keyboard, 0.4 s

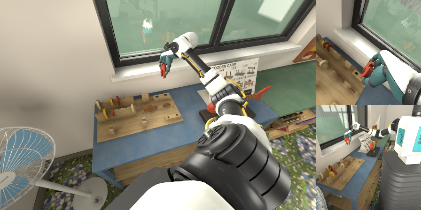R 35 430 650, -19 97 -12, -52 0 85, 30, tips 15 15 125, 15 74 125, 6 45 63, -10 43 56, -22 42 51. Base. Head -43 49. Camera 739, 0 76 65, 100 0 0

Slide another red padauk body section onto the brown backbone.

> d1 x15 B -51 -41 -8.0
